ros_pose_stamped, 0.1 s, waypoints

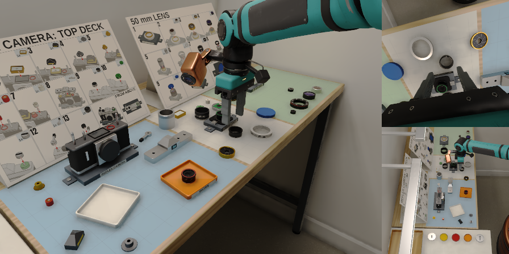R 672 -389 52, 0 0 -100, 2 100 0, 55. Camera 305 229 419, 56 -67 -49, -77 -64 -1
pose: {position: {x: 0.6721, y: -0.3893, z: 0.0521}, orientation: {x: 0.008, y: 1.000, z: 0.000, w: 0.001}}
gripper: {position: 0.0547}

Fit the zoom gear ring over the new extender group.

pose: {position: {x: 0.6575, y: -0.3820, z: 0.0417}, orientation: {x: 0.009, y: 1.000, z: 0.002, w: -0.002}}
